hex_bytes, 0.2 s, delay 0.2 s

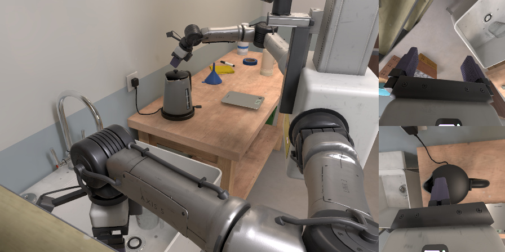R -72 447 1342, -51 83 22, 39 -1 92, 0. L -128 423 341, -3 100 2, -11 -3 99, 94. Base. Camera 1603, 0 51 86, 100 0 0

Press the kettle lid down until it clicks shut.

7CD80083A800800800FFD800800800800800800000800800800
